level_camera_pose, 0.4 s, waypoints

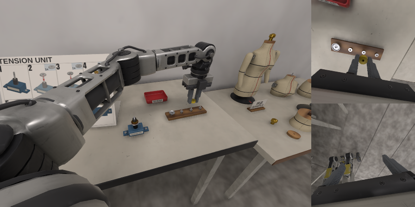R 445 248 -101, 0 100 0, 79 0 -61, 110. L 171 318 469, -1 100 0, 97 1 26, 24. Base. Head 38 36. Camera 396, 0 58 81, 100 0 0
R611562225500600500579500439110 L543580367499600500597501526024 B500500500 E500500

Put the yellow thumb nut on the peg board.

L543585367499600500597501526000 E499500
